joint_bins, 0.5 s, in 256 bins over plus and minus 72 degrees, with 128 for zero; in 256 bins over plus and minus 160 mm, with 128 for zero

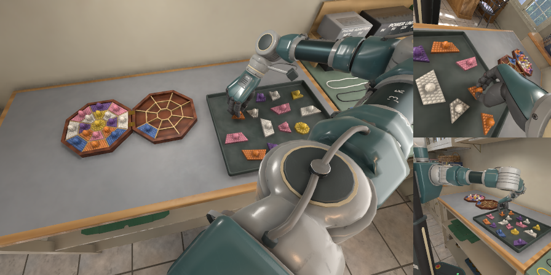R joints 78 101 -97 96 129 -73 -101, 316 -446 842, 1 0 -100, 11 99 0, 9, tips 16 33 124, 24 56 125, 6 57 125, -10 40 62, -21 40 55. Torso joints 636. Base. Head -46 57. Camera 99 -56 1344, 37 -39 -84, -72 -69 0

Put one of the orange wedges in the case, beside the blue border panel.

130 131 135 130 127 122 134 0 128 128 128 128 128 128 128 128 128 128 128 126 128 129 126 128 128 128 128 128 128
